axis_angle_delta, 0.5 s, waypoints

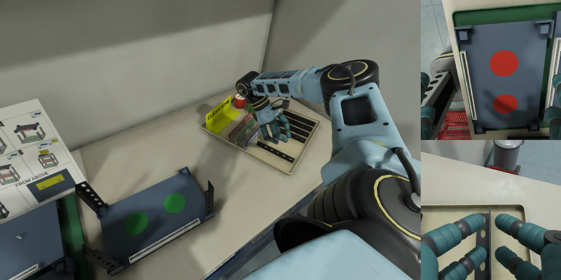R 329 -549 956, -69 -16 -71, -23 97 0, 9, tips 19 -14 129, 19 12 129, -19 12 129, -19 -12 129. L 333 398 1057, -1 -8 -100, 99 -17 0, 112, tips 19 66 131, 19 -66 131, -19 -66 131, -19 66 131. Base. Head -39 46. Camera 115 -51 1446, 54 -44 -72, -63 -78 0

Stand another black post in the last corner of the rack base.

right position: -0.2 -0.2 -5.8; rotation: 0.97 -0.17 -0.16 0.5; gripper: 1.4; thumb: 0.0 -0.1 0.1; index: 0.0 0.4 0.2; middle: 0.0 0.4 0.2; ring: 0.0 -0.3 0.2
left position: 0.0 0.0 0.0; rotation: -0.95 0.31 0.03 0.1
base: 0.0 0.0 0.0
